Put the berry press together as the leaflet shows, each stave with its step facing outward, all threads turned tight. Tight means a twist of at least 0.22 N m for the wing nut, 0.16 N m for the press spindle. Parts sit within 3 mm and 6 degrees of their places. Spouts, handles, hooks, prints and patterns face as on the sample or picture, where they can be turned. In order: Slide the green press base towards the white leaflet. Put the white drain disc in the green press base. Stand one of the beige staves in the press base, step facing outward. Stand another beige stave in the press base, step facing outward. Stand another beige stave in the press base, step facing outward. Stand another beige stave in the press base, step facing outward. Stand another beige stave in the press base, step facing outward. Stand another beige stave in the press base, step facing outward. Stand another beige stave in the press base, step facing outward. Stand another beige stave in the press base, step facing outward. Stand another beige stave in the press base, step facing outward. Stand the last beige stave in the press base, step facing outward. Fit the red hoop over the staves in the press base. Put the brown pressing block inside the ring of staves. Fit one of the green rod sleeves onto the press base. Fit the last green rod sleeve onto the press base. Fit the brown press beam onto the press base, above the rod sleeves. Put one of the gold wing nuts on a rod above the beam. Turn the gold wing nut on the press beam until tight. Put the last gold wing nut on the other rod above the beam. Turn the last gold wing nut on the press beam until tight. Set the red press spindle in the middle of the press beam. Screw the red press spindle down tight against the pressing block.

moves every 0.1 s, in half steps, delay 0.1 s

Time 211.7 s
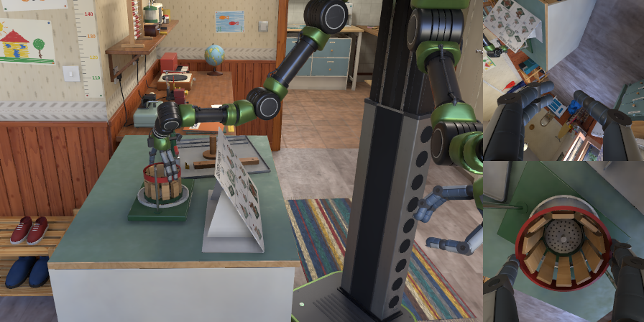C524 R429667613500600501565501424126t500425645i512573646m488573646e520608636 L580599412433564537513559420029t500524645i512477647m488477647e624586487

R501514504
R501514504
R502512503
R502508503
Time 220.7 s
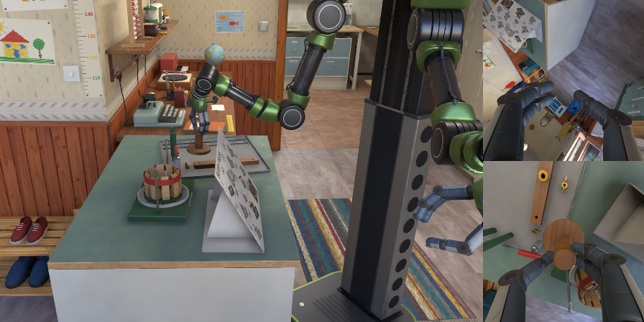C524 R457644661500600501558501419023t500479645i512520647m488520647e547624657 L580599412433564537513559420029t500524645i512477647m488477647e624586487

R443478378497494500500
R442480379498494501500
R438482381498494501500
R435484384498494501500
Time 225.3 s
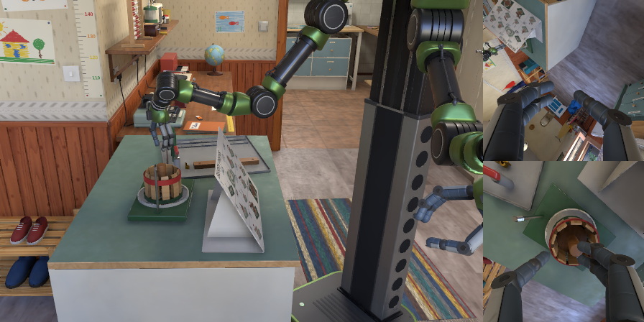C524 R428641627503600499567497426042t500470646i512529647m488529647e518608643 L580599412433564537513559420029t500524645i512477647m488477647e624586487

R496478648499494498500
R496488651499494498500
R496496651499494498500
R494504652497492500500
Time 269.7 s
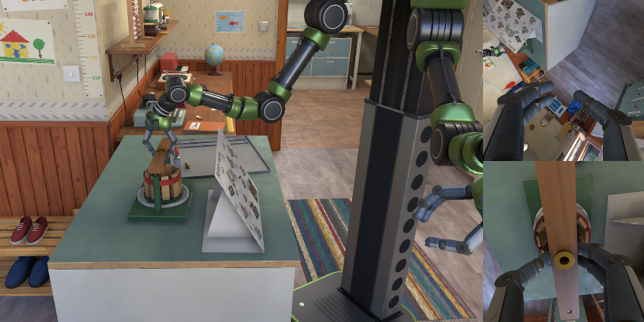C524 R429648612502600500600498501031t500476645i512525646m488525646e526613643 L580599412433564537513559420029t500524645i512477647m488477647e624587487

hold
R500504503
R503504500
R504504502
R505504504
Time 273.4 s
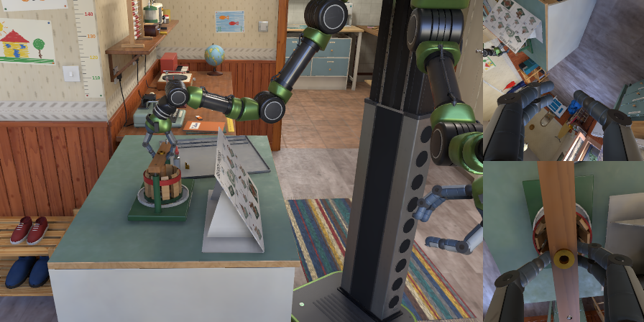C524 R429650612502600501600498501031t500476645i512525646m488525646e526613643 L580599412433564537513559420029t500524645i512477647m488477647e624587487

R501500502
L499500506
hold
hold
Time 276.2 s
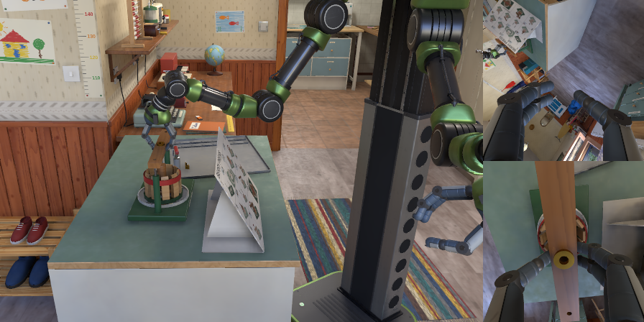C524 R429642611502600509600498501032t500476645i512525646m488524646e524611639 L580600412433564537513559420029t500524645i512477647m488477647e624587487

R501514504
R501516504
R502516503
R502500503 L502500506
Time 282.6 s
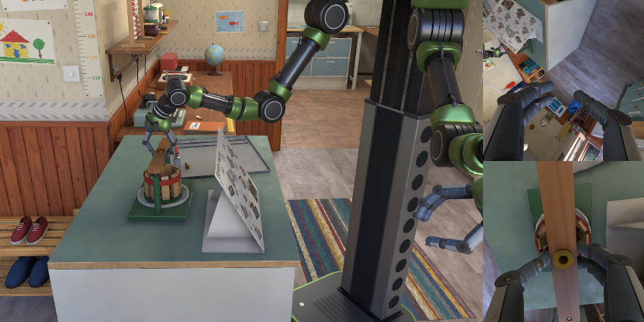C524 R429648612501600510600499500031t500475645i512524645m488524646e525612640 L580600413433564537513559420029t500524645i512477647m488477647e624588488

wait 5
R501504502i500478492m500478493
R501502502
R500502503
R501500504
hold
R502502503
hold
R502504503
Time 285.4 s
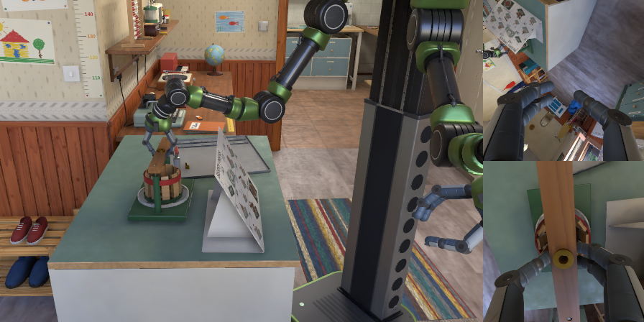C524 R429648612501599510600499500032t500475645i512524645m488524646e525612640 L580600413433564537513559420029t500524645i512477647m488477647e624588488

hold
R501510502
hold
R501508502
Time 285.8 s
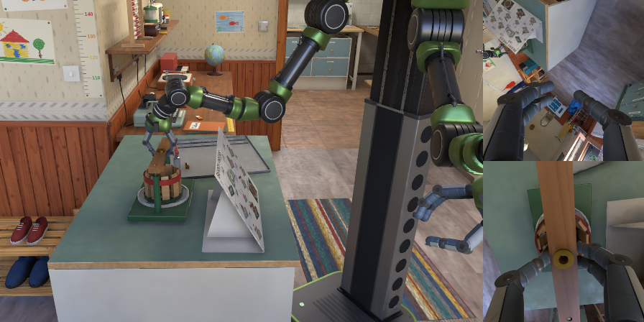C524 R429648612501600510600499500031t500476645i512524645m488524646e525612640 L580600413433564537513559420029t500524645i512477647m488477647e624588488

R501506502
R501506504
hold
R501504504
R498502501
hold
R497500502
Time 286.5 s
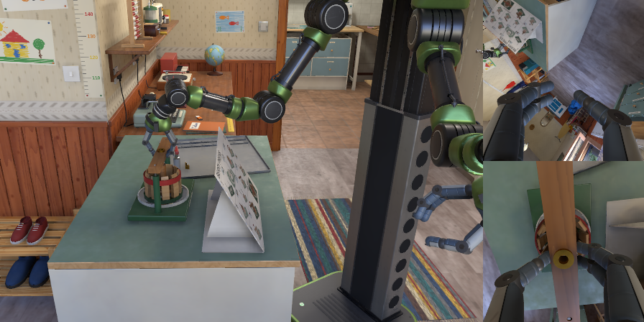C524 R429648612502599510600498500031t500476645i512524645m488524646e525612640 L580600413433564537513559420029t500524645i512477647m488477647e624588488

R495498504
R499498506
R501502504
R504502505
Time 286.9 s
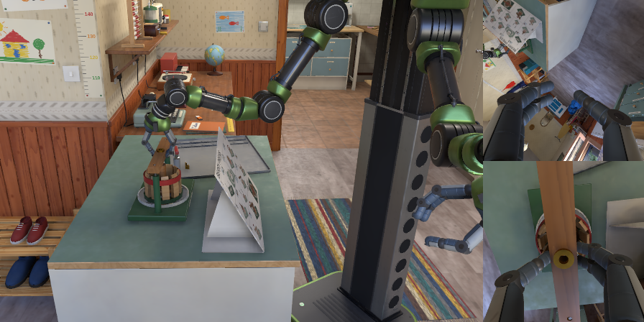C524 R429648612502599510600498500032t500476645i512524645m488524646e525612640 L580600413433564537513559420029t500524645i512477647m488477647e624588488

R504504505
R502506503
R501506504
hold
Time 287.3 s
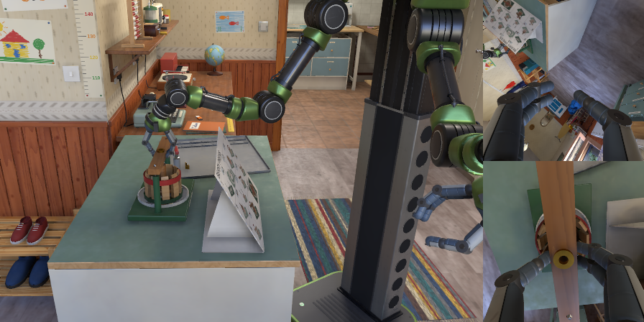C524 R429649612502599510600498500032t500476645i512524645m488524646e525612640 L580600413433564537513559420029t500524645i512477647m488477647e624588488

hold
R500502503502500499500
R501504504503500500500
R502506503504500499500
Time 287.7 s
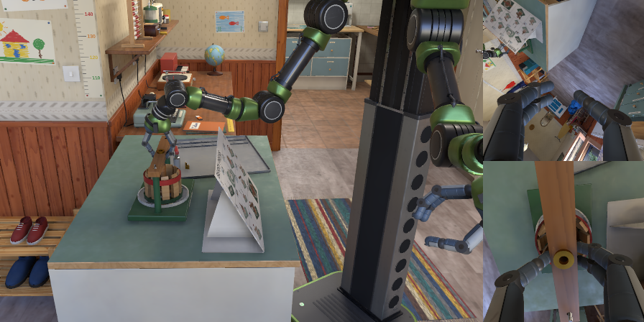C524 R429649612502599511600498500032t500476645i512524645m488524646e525612640 L580600413433564537513559420029t500524645i512477647m488477647e624588488

R502508503506500501500
R501508502
R500508503504502499500
R501508504504502499500
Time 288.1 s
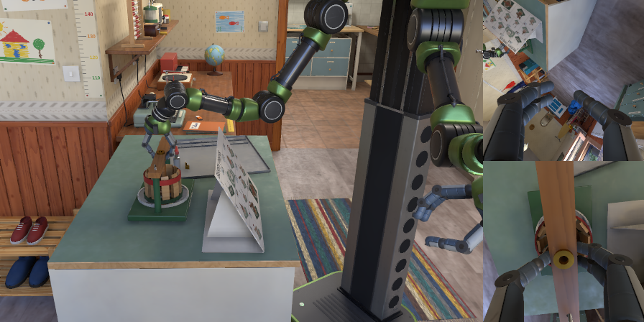C524 R429650612502599514600498500032t500476645i512524645m488524646e525612639 L580600413433564537513559420029t500524645i512477647m488477647e624588488

R502508503504502499500
R502508503
R501510504504500499500
hold
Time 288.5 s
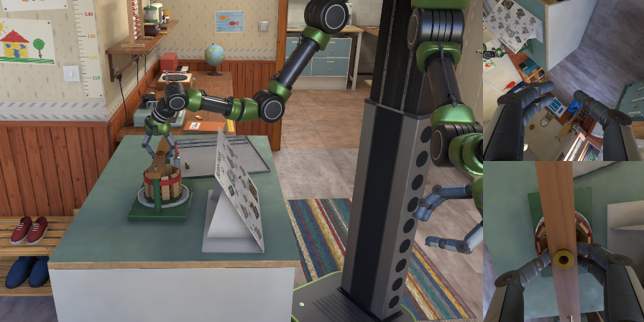C524 R429651612502599516600498499032t500476645i512524645m488524646e524611639 L580600413433564537513559420029t500524645i512477647m488477647e624588488

hold
R502508503502498499500
R502506503
R502506503503498498500
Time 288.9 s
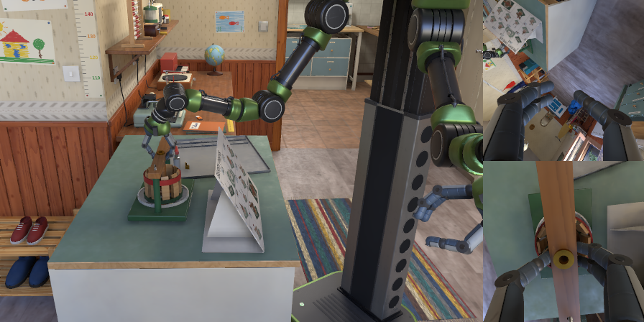C524 R429651612502599517600498500032t500476645i512524645m488524646e524611639 L580600413433564537513559420029t500524645i512477647m488477647e624588488

R501500504500500500500 L500500507
hold
hold
hold
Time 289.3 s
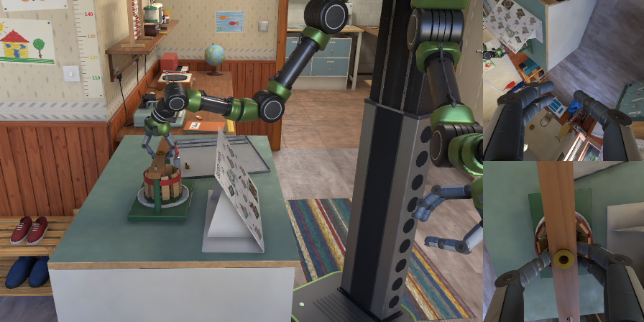C524 R429651612502599517600498500032t500476645i512525645m488524646e524611639 L580600413433564537513559420029t500524645i512477647m488477647e624588488

hold
R500494503 L501498504
R500488503
R500482503
R501474504
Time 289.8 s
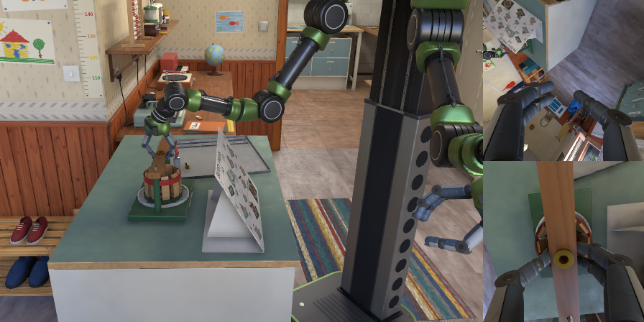C524 R429650612502599517600498500032t500476645i512525646m488524646e524611639 L580600413433564537513559420029t500524645i512477647m488477647e624588488

R501472504
R501470504
R501468504
R501462504
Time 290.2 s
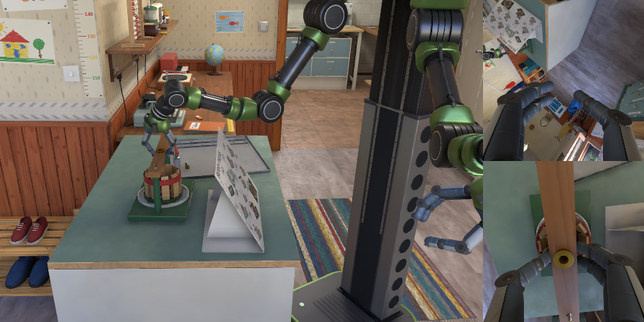C524 R429648612503599517600497500032t500475645i512524646m488524647e524611638 L579600413433564537513559420029t500524645i512477647m488477647e624588488

R501458504t500529487i500479493
R501462504
R502474503
Rt500511496i500490498m500486495
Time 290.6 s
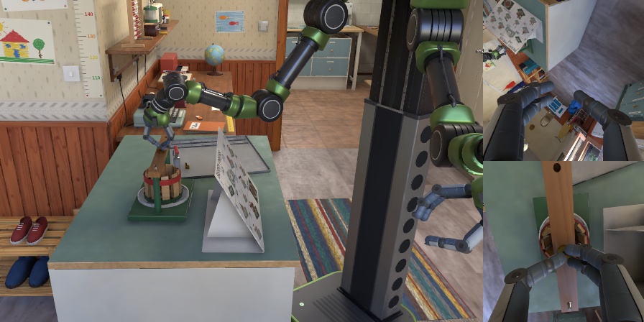C524 R429641612501599517600499500000t500500635i512507640m488507641e523610638 L581600413433564537513559420029t500524645i512477647m488477647e624588488

Ri500492499m500491498
Rt500487510i500507506m500507506
Rt500488509i500505505m500505505
Rt500491507i500503504m500503504
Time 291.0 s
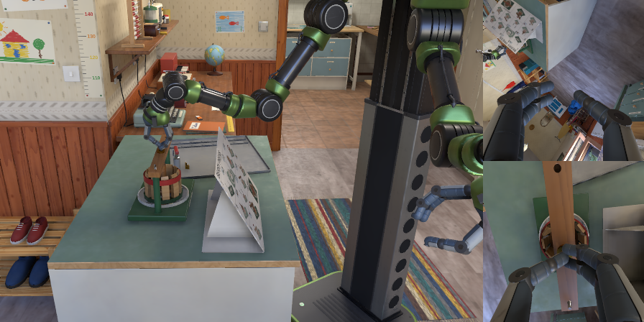C524 R428642612502599517600498500000t500496641i512508644m488508644e523610638 L580600413433564537513559420029t500524645i512477647m488477647e624588488

Rt500499503i500499502m500498502 L503498508
R502500503t500503501i500496500m500496500
Rt500504501i500495500m500495500
R500498503t500502499i500498499m500498499
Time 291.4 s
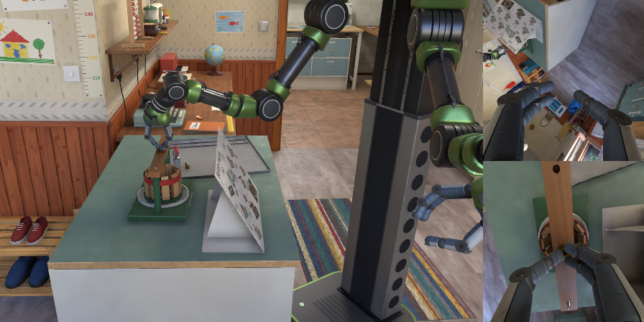C524 R429642612502599517600498500000t500492646i512508647m488507647e523610638 L580600414433564537513559420029t500524645i512477647m488477647e624588488

R501496504497500500500t500512494i500490496m500490496
R501492504t500522487i500483491m500482491
R502490506494500499500t500524485i500480490m500480489
R500488507494500499500t500516491i500487494m500486493
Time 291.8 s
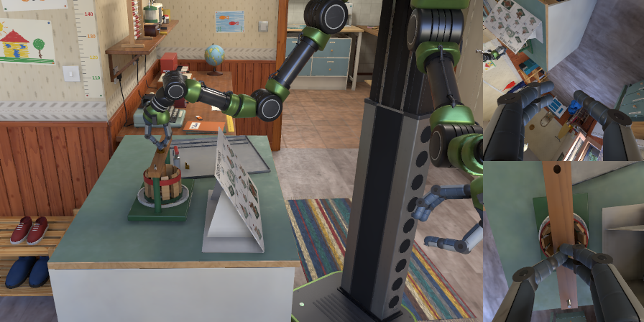C524 R429641612502599516600498500000t500499643i512503645m488502645e523610638 L580600413433564537513559420029t500524645i512477647m488477647e624588488

R500486507493500498500t500508495i500493497m500492496
R499486506493500498500t500502499i500498499m500497499
R499486506493500498500t500497502i500503501m500502501
R500486507493500498500t500497501
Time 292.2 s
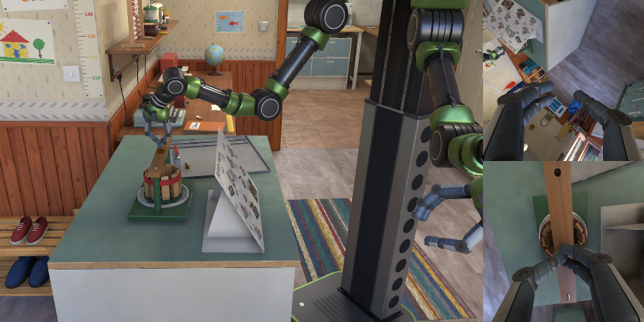C524 R428638613503599513600497501000t500497643i512503645m488503645e522609639 L580600414433564537513559420029t500524645i512477647m488477647e624588488

R500486507493500498500
R500486507493502498500t500499500
R501488504
R501494504496500498500
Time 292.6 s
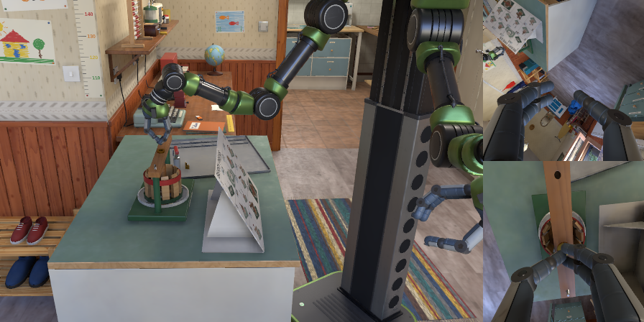C524 R428636613505600509600495500000t500495644i512505646m488504646e520609639 L580600414433564537513559420029t500524645i512477647m488477647e624588488

R501502504497500500500
R501508504
R501514504i500499500
R501516504
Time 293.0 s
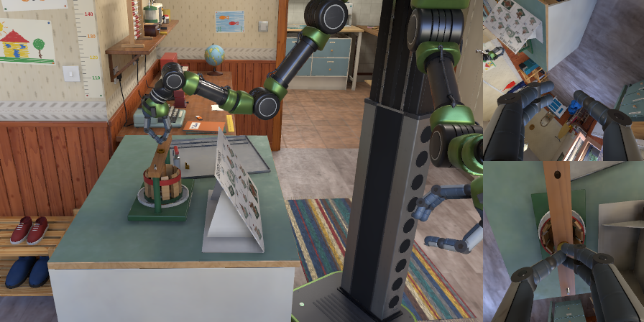C524 R428636613505600508600495500000t500495644i512505646m488504646e520609640 L580600413433564537513559420029t500524645i512477647m488477647e624588488

R501516504
R502516503m500499500
R502516503
R502516503
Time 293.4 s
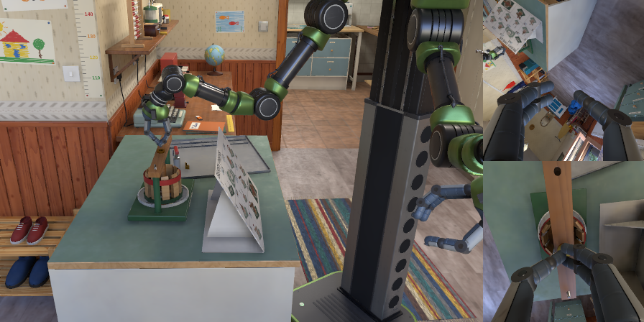C524 R428638613505600508600495500000t500495644i512505646m488504646e521609640 L580600414433564537513559420029t500524645i512477647m488477647e624588488

R501516504
R501516504t500501500
R501518504
R502518503
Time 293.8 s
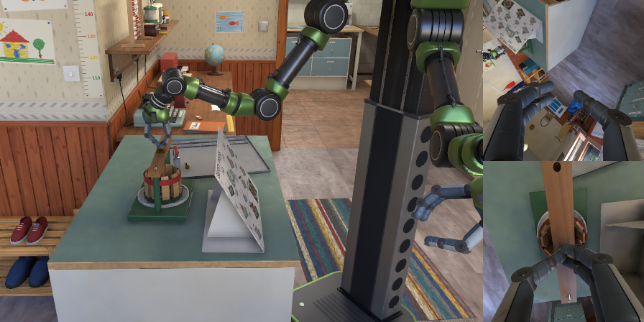C524 R428641613505600508600495500000t500495644i512505646m488504646e522610640 L580600414433564537513559420029t500524645i512477647m488477647e624588488

R502516503
R502516503
R500516503
R500516503
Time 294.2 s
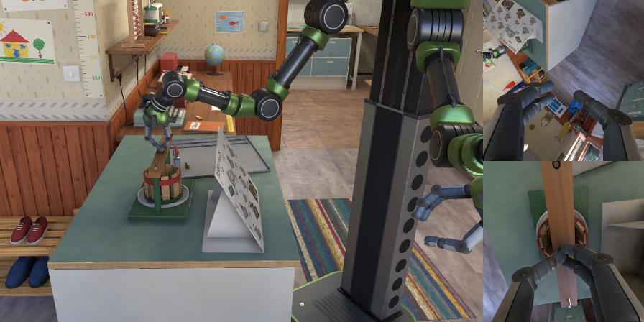C524 R428644613505600508600495500000t500496644i512505646m488504646e522610640 L580600414433564537513559420029t500524645i512477647m488477647e624588488

R500516503
R502516503
R501512504
hold
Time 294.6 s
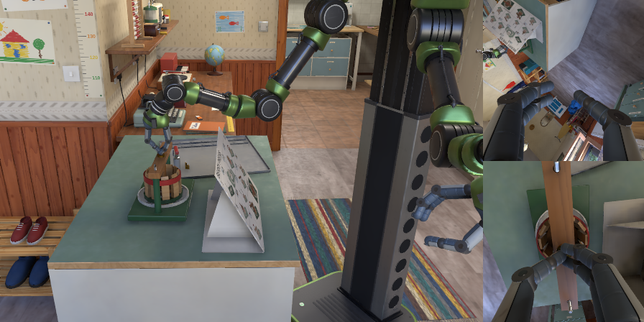C524 R428646613505600508600495500000t500496644i512505646m488504646e523611641 L580600414433564537513559420029t500524645i512477647m488477647e624588488

R501504504
hold
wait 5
R502496503
R504486505500502500500t500494501i500506500m500506500
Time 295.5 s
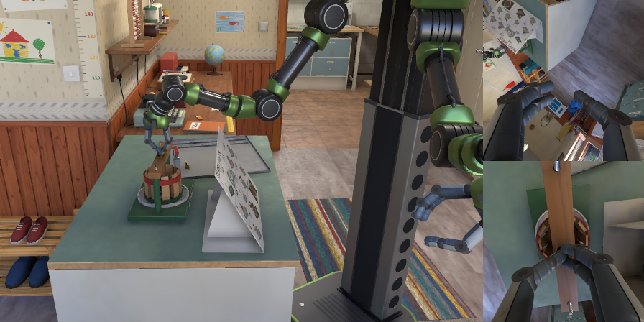C524 R428646613505600508600495500000t500496644i512505646m488504646e523611641 L580600414433564537513559420029t500524645i512477647m488477647e624588488

R513472518500508500500t500485502i500514501m500515501
R527464532498516501500t500480502i500517501m500519501
R549474558498528501500i500514501
R567494580500540503500t500492500m500509500
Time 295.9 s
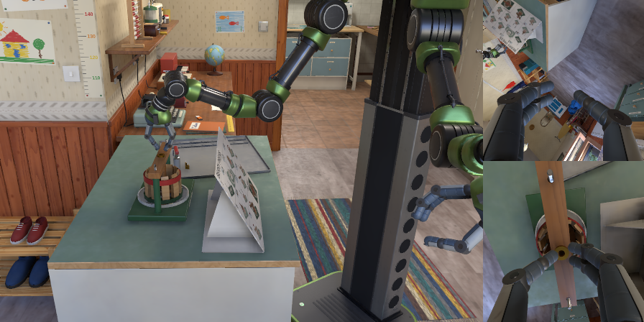C524 R430642616505600507600496495021t500480646i512518647m488518647e524611641 L580600413433564537513559420029t500524645i512477647m488477647e624588488

R581516594500548503500i500504500
R586532601500550503500
R587542602500550503500
R587548602500550503500
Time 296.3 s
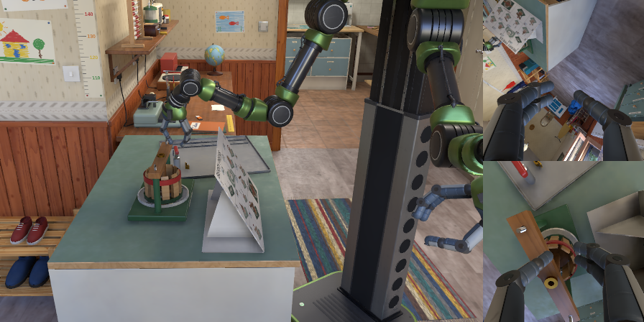C524 R443644630504600505595498470031t500475646i512524647m488524647e534618647 L580600414433564537513559420029t500524645i512477647m488477647e624588488

R586554601498552501500
R584556599498552501500
R584560599500552503500
R584562599500552503500
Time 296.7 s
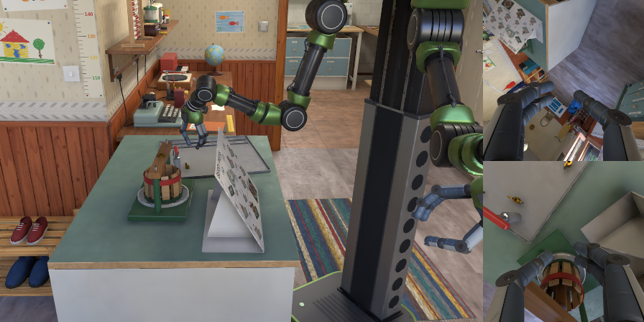C524 R459654648504600503580499440032t500475646i512524647m488524647e552625655 L580600414433564537513559420029t500524645i512477647m488477647e624588488

R583564598500550503500
R582564596500550503500
R581568594500550503500
R580572593500552503500
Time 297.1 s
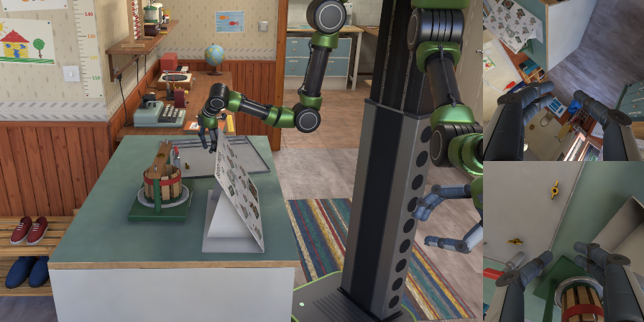C524 R470663662502600501563499422032t500475646i512524647m488524647e563627658 L580600414433564537513559420029t500524645i512477647m488477647e624588488

R576578591500552503500
R572582586500550503500
R561586572500544503500
R548584557500536503500
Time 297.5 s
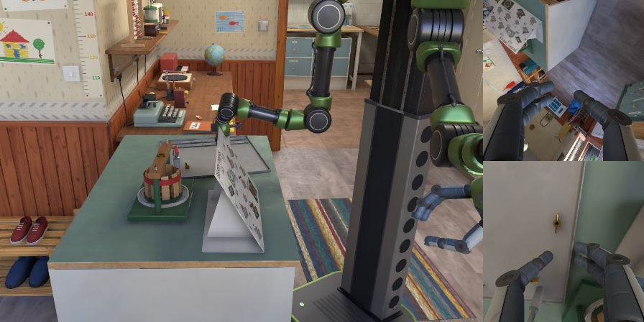C524 R484677677500600500535500406032t500475646i512524647m488524647e576628659 L580600414433564537513559420029t500524645i512477647m488477647e624588488

R529568536501524502500
R517548520500514500500
R507526510
R502514506
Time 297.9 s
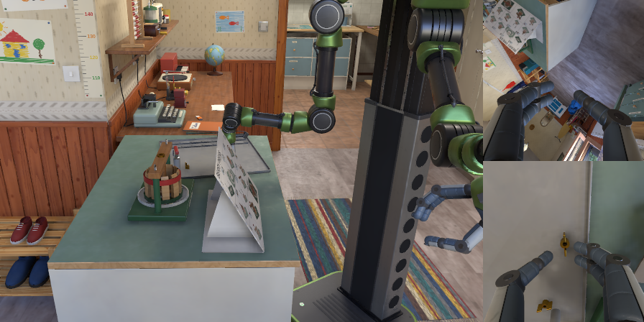C524 R487685681500600500525500403032t500475646i512524647m488524647e578628659 L580600414433564537513559420029t500524645i512477647m488477647e624588488

hold
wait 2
R502506503500502500500
R504510502
R507518502500504500500
